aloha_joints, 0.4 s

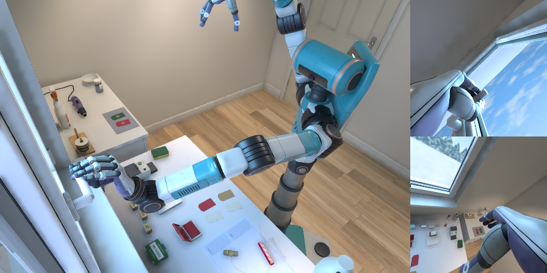R joints 154 -4 -104 37 -62 101 -139, 444 53 1622, 0 0 -100, 100 0 0, 93, tips 15 -10 122, 21 103 119, 4 105 123, -13 105 119, -28 101 98. L joints -65 141 10 44 -20 -75 154, 694 612 1447, 71 65 29, 9 32 -94, 9, tips 16 -45 118, 20 -71 124, 4 -68 125, -13 -69 122, -28 -65 108. Torso joints 507. Camera 366 976 1947, 8 -74 -66, -99 -15 5
[-1.137, 2.457, 0.181, 0.776, -0.354, -1.313, 2.695, 0.10, 0.016, -0.045, 0.118, 0.020, -0.071, 0.124, 0.004, -0.068, 0.125, -0.013, -0.069, 0.122, -0.028, -0.065, 0.108, 2.686, -0.078, -1.814, 0.653, -1.081, 1.763, -2.418, 1.00, 0.015, -0.010, 0.122, 0.021, 0.103, 0.119, 0.004, 0.105, 0.123, -0.013, 0.105, 0.119, -0.028, 0.101, 0.098, 0.507]

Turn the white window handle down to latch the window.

[-1.150, 2.347, 0.169, 0.790, -0.646, -1.227, 2.674, 0.00, 0.020, -0.069, 0.102, 0.020, -0.042, 0.116, 0.005, -0.049, 0.118, -0.012, -0.054, 0.118, -0.028, -0.060, 0.107, 2.685, -0.077, -1.814, 0.656, -1.080, 1.763, -2.416, 1.00, 0.015, -0.010, 0.122, 0.021, 0.103, 0.119, 0.004, 0.105, 0.123, -0.013, 0.105, 0.119, -0.028, 0.101, 0.098, 0.506]
